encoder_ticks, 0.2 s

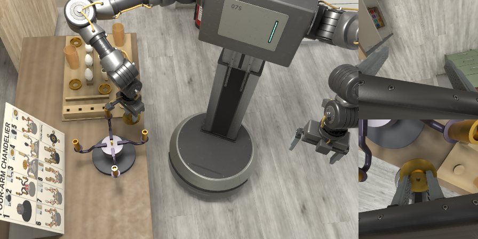R joints 87 51 -117 118 -65 -15 -3, 406 -341 122, 0 0 -100, -40 -92 0, 31. L joints 134 34 -123 105 -75 32 154, 506 291 444, 0 0 -100, 0 100 0, 110. Torso joints 893. Base. Camera 1109 33 1369, -52 -13 -85, -34 94 6
3034,2626,721,3389,1311,1877,2019,31,3567,2436,647,3240,1192,2414,3806,110,893,0,0,2048

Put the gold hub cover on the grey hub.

3068,2583,749,3306,1284,1949,1993,20,3567,2436,647,3240,1192,2414,3805,110,893,0,0,2048
